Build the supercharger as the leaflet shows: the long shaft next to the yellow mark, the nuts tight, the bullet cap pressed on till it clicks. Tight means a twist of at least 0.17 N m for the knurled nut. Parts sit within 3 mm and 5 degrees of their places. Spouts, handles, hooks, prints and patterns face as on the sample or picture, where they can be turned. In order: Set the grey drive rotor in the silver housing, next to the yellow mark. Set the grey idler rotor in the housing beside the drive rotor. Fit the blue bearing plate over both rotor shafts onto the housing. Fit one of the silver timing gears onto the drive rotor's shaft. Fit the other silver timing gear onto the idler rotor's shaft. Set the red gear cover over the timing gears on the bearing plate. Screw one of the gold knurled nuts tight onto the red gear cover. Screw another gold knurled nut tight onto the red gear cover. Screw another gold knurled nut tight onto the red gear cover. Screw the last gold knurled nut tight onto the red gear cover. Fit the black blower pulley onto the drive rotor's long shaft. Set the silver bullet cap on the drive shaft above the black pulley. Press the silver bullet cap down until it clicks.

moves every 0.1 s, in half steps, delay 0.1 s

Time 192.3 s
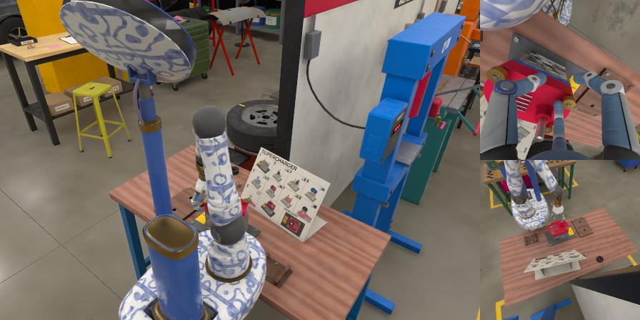C533 R468730517500600500424500565054t500467646i529517646m464516648e480606464

R470500504m509502499
R469500515m506506500
R478500525m502508502
R489502530m497508502
R504502532m494508503
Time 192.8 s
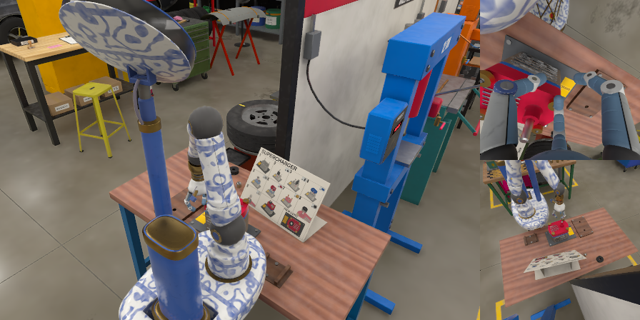C533 R461730518500600500424500565044t500467646i529517646m479511644e477607465

R514500528m492506503
R524500521m490505503
R529500508m492503502e498502504
R529500498m494501501
R525500487m497498500
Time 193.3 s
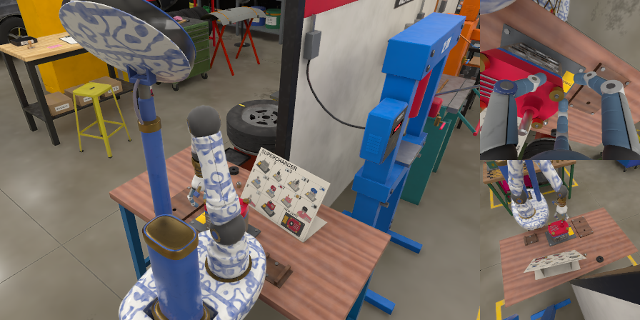C533 R465730523500600499424500565052t500467646i529517646m472523648e475608469

R518500477m498497499
R507500473m501495499
R496500470m502494499
R486500472m505494499
R477498482m509495498
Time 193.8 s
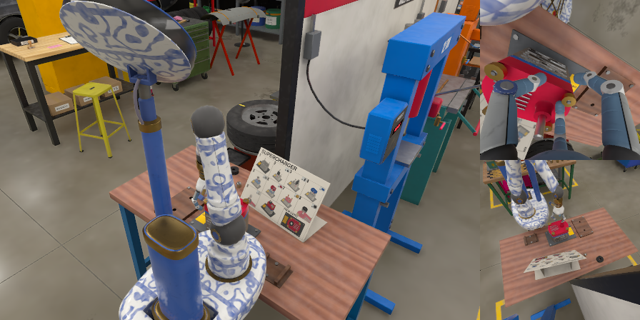C533 R469730518500600500424500565056t500467646i529517646m463519648e479606465

R469500491m510497498
R468500504m508499499
R470500513m509503500
R476500525m509509501
R486502531m503511502
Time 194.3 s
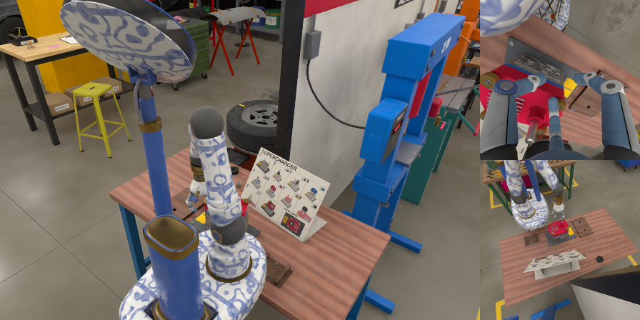C533 R463730516500600500424500565047t500467646i529517646m472504644e477606464

R499502532m498515504
R512504532499496502500m493515504
R525504539499484502500m488518506
R532504547500466500500t500502500i498499500m484513507
R524500541502436501500m476514509
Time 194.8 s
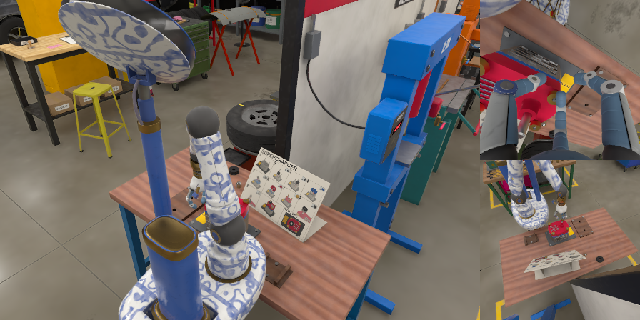C533 R463730522500600498421501562035t500467646i529517646m494508638e475608469

R513498530504416502500m479503512
R508496523504440502500t500506500i495497500m482497511
R505502509501476498500t500511500i491494500m487493507
Rt500511500i491494500m494496501
Rt500512500i490494500
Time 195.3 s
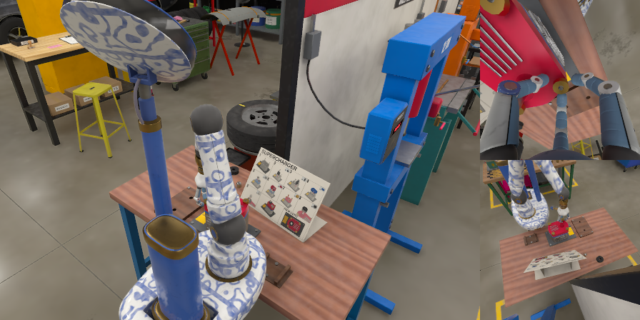C533 R467730528500600499402500518033t500473646i524514646m484512647e477609473

Rt500503500i497499500m502498499
Rt500504498i494497497m511493496
Rt500509494i486492491m519489491
Rt500511494i485491491m518490491
Rt500512494i483491491m519490490
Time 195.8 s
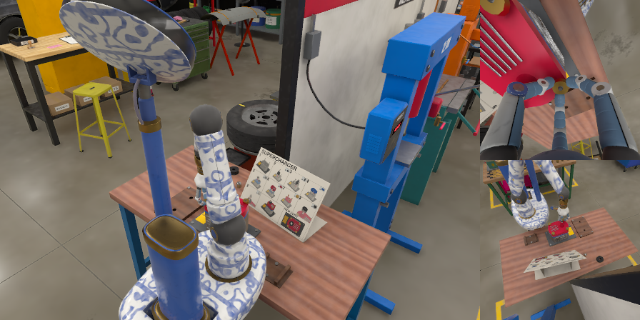C533 R466730528500600499402500518022t500482646i517509646m484509646e477609473

Ri484491491m519491490
Rt500513494i483490490m520490489
Rt500515492i480488488m523489487
R501498498500504500500t500518491i477486485m526487484
R501498498500524500500
R501498498500548500500
R501498498500560500500e486502496
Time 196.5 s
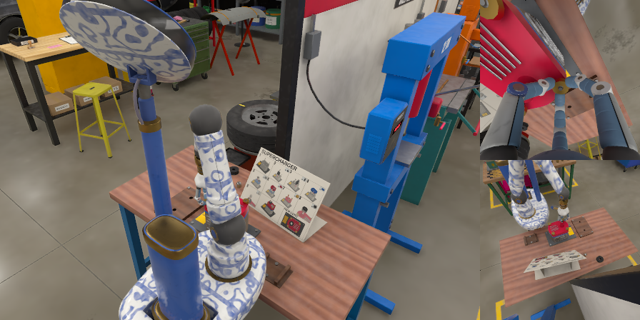C533 R466730528500600499404500529020t500483645i518508645m486509646e476609473

R499498497500562500500
R498498495500564500500i474491485m521483485
R498498495499562502500i472493484m519481485
R499500497500554500500t501518490i473496485m519478484
R500500500500544500500t501517490i473498486m518476483
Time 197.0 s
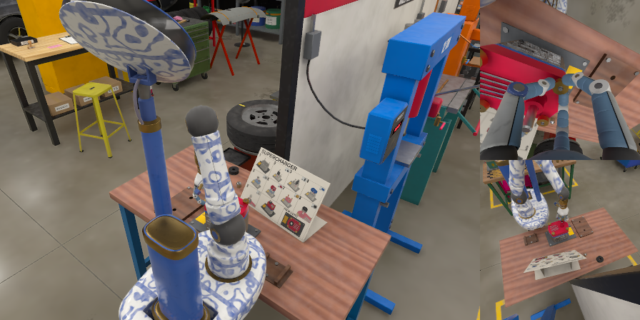C533 R466731528500600499434500575019t500483645i518501644m490514646e474609472

R500500500500538500500i473500487m517474484
R500500500500536500500t501517490i473502487m516472483
R500500500500536500500t501517491i472503487m515471483
R500500500499536502500t501517491i472505487m514470483
R500498500499526502500t501517491i471506487m514468483
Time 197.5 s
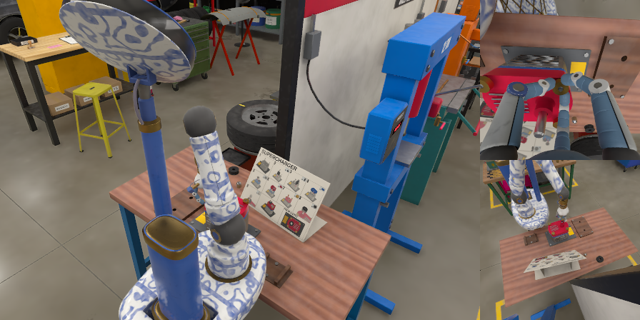C533 R466731527500600499462501593019t500483645i518500644m491515645e472609472

R500498500500516500500t501517491i471507487m513467482
R500500500500498500500t501517491m513466482
Rt502517491i470509487
Rt502517491m514466481
Rt502517491i470510487
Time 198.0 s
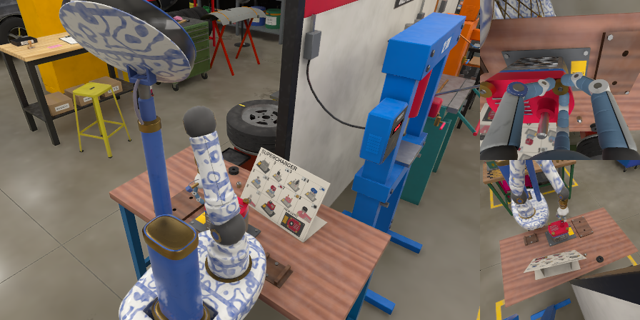C533 R466731527500600499467501594019t500483645i517501644m489515645e472609472

Rt502517491
Rt502514493i476502489m512472486
R502498501t501505498i491500497m507491496
Rt500499500i501500500m500500501
R500496500500490500500t500499500i501501500m499500500
R500496500500478500500t500498500i501502500m497500500
R500498500500482500500t500498500i501503500m497500500
R500498500500492500500t500495500i503505500m494501500
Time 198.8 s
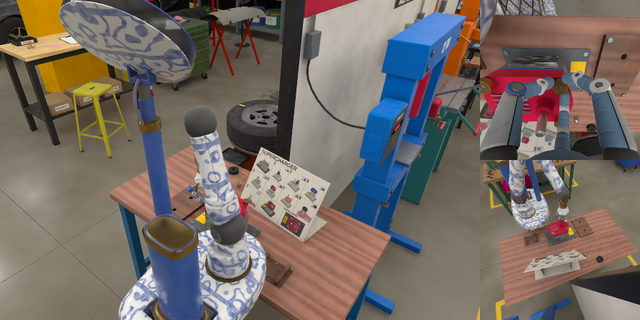C533 R466730527500600499460501591024t500481646i520501645m488517646e473609471

Rt500493500i505508501m490500500
Rt500495501i503509502m491499501
Rt500497501i502508502m493498501
Rt500498501i500505501
R500490500m498498500
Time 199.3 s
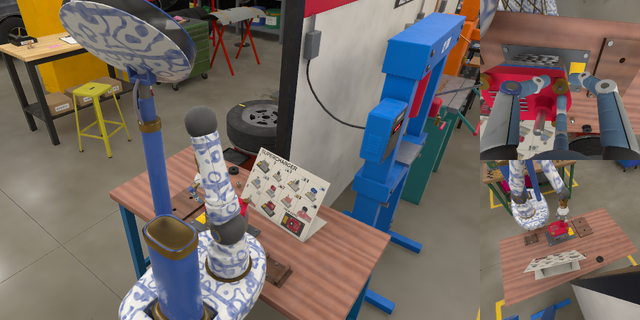C533 R466730527500600499456501590037t500474646i524511646m478516647e473609471

R500474500t500498500i501502500m498500500
R503448499t500492500i506505500m493503500
R503428499t500487500i511507500m489506500
R500422500t500485500i513508500m487507500
R500428500t500490500
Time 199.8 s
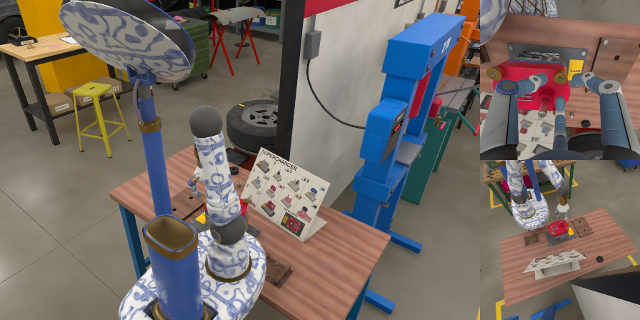C533 R467720527500600500456500590050t500466647i528516647m472517647e478606465

R500446500
R500468500
R500486500
hold
hold
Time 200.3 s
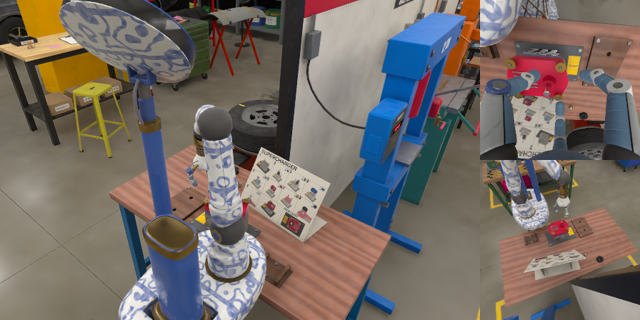C533 R467708527500600499456500590071t500456647i538522646m463522647e484604460

R500500500
B499503500
B498509500
B497516500
B496523500
B495529499
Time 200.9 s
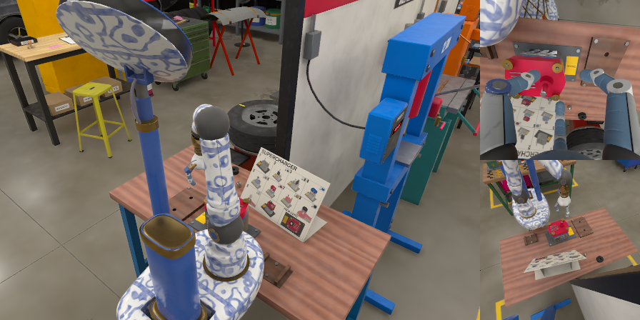C533 R464708529500600499456501590071t500456647i538522646m463522647e481604461

B494534499
B493537499
B492540499
B492542499
B492543499
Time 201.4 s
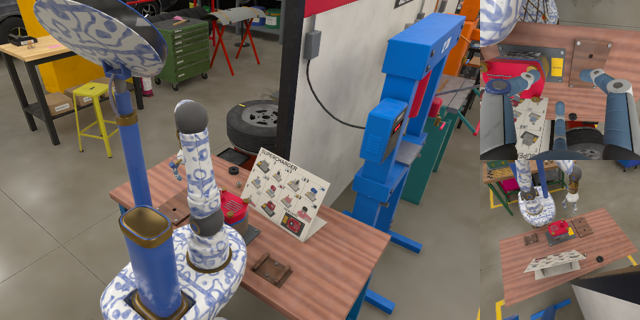C533 R448708537500600499457501590071t500456647i538522646m463522647e465604469

B492542499
B492540499
B493537500
B494534500
B495528500
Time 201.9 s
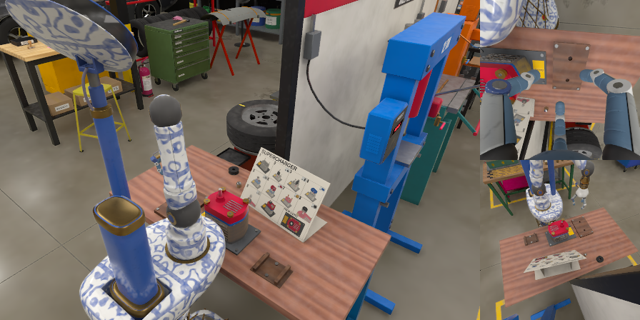C533 R428708547500600499457501590071t500456647i538522646m463522647e445604479

B496522499
B497515499
B499508500
B500505500
B502509500
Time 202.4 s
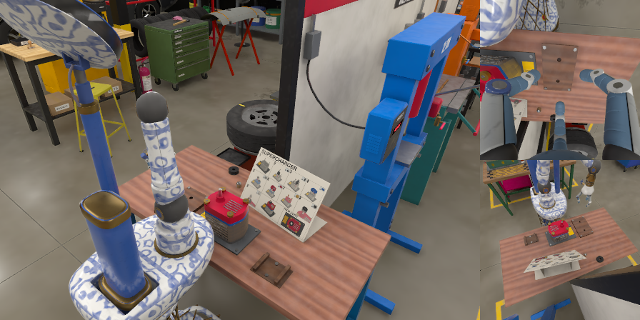C533 R419708553500600499457501590071t500456647i538522646m463522647e436604484

B503518500
B505528500
B506536500
B508543500
B509548500
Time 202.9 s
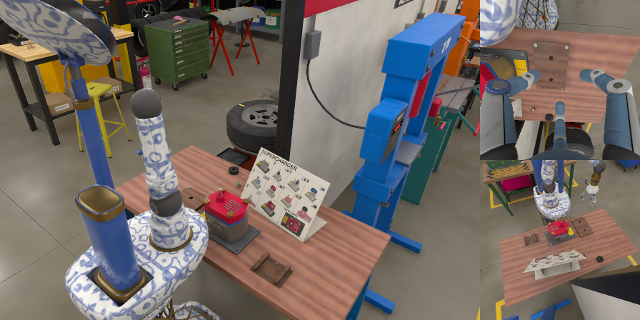C533 R412708561500600499457501590071t500456647i538522646m463522647e429604493

B510550500
B509551500
B509549500
B508546499
B508541499
